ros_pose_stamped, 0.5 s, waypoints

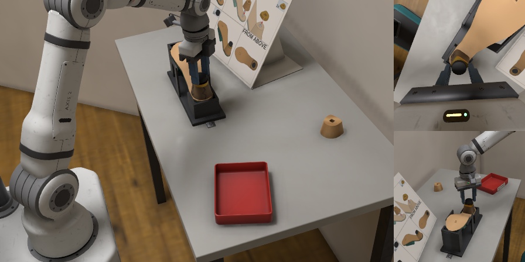R 506 297 128, 0 0 -100, 76 64 0, 43. Camera 196 -874 957, 18 74 -65, 95 -30 -9
pose: {position: {x: 0.5065, y: 0.2967, z: 0.1284}, orientation: {x: -0.422, y: -0.907, z: 0.001, w: 0.001}}
gripper: {position: 0.0425}

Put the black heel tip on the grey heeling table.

pose: {position: {x: 0.5061, y: 0.2963, z: 0.1285}, orientation: {x: -0.803, y: -0.595, z: 0.001, w: 0.002}}
